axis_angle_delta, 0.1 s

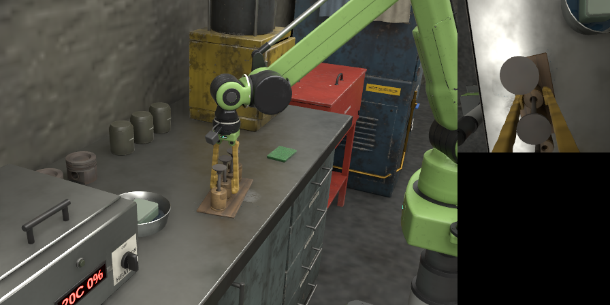R 583 426 42, 0 0 -100, 98 18 0, 39. Camera 88 1465 641, 39 -83 -40, -90 -44 3

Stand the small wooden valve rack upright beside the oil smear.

position: 0.0 0.0 -0.1; rotation: 0.08 0.99 0.06 0.1; gripper: 6.8
